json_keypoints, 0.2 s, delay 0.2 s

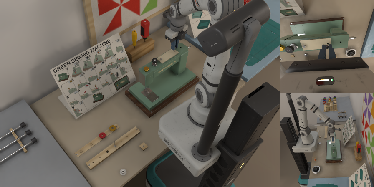R 408 -101 1055, -1 0 -100, 7 -100 0, 10. Base. Camera -357 694 2079, 49 -37 -79, -60 -80 0
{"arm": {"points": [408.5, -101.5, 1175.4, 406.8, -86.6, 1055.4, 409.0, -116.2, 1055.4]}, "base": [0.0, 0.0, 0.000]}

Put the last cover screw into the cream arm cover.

{"arm": {"points": [409.7, -103.7, 1174.8, 408.3, -93.6, 1054.8, 409.8, -113.5, 1054.8]}, "base": [0.2, 0.0, 0.000]}
